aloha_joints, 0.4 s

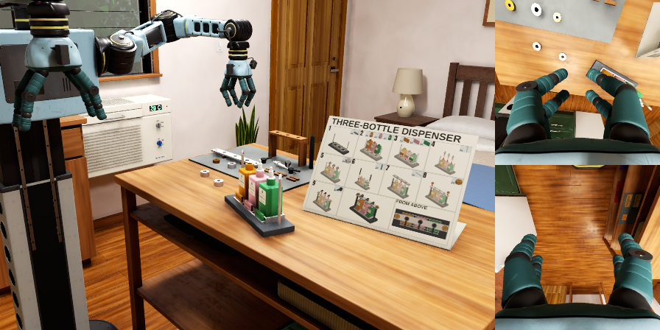R joints 114 21 -101 63 -69 98 132, 553 -127 383, 0 0 -100, 0 100 0, 112, tips 19 -66 131, 19 66 131, -19 66 131, -19 -66 131. L joints 62 124 -62 113 -74 88 3, 260 541 293, 0 0 -100, 99 17 0, 27, tips 19 21 131, 19 -21 131, -19 -21 131, -19 21 131. Torso joints 794. Base. Camera 1352 -413 548, -70 64 -31, 67 74 1
[1.074, 2.157, -1.074, 1.976, -1.298, 1.529, 0.050, 0.24, 0.019, 0.021, 0.131, 0.019, -0.021, 0.131, -0.019, -0.021, 0.131, -0.019, 0.021, 0.131, 1.997, 0.363, -1.759, 1.108, -1.202, 1.719, 2.307, 1.00, 0.019, -0.066, 0.131, 0.019, 0.066, 0.131, -0.019, 0.066, 0.131, -0.019, -0.066, 0.131, 0.794, 0.000, 0.000, 0.000]

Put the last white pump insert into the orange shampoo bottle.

[1.089, 2.193, -1.072, 2.018, -1.288, 1.530, 0.059, 0.23, 0.019, 0.021, 0.131, 0.019, -0.022, 0.131, -0.019, -0.021, 0.131, -0.019, 0.020, 0.131, 2.011, 0.409, -1.755, 1.172, -1.199, 1.715, 2.326, 1.00, 0.019, -0.066, 0.131, 0.019, 0.066, 0.131, -0.019, 0.066, 0.131, -0.019, -0.066, 0.131, 0.794, 0.038, 0.032, 0.000]
